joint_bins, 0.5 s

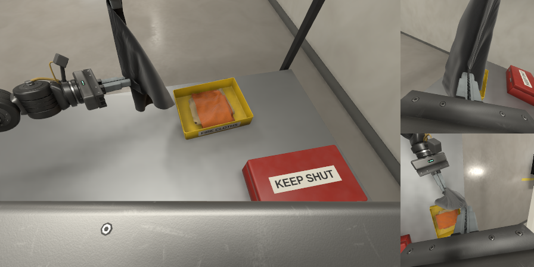R joints 129 -18 -96 66 -73 17 67, 536 176 479, 42 22 -88, 81 35 47, 2. L joints 90 70 -124 123 13 4 71, 511 222 274, 53 -81 -24, -84 -55 0, 3. Torso joints 794. Base. Head 0 61. Camera 116 0 672, 48 0 -87, 0 -100 0

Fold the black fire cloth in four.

128 128 128 128 128 128 128 0 126 128 128 127 130 129 126 62 128 128 128 128 128 128
